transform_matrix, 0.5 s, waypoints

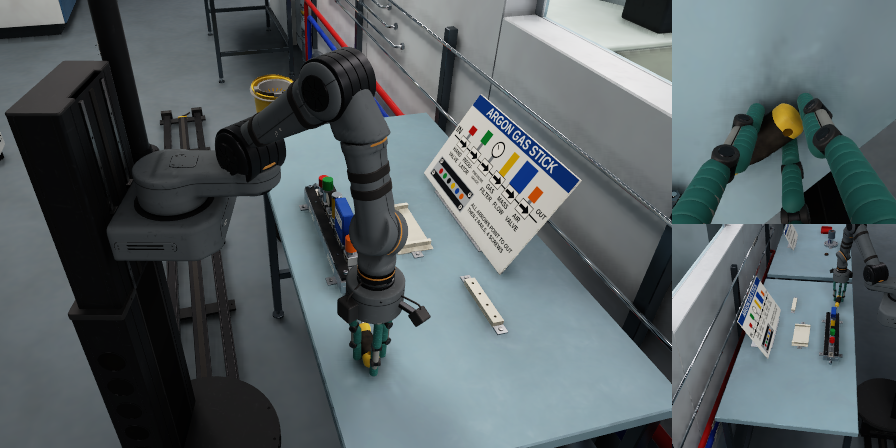R 443 -205 18, 0 -1 -100, 15 -99 1, 39. Base. Camera 384 -911 846, -1 81 -59, 100 1 0
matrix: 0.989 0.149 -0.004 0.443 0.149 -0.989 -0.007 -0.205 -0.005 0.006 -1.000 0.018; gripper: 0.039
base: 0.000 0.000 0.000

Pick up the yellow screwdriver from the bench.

matrix: 0.989 0.150 -0.005 0.443 0.150 -0.989 -0.005 -0.205 -0.005 0.004 -1.000 0.026; gripper: 0.000
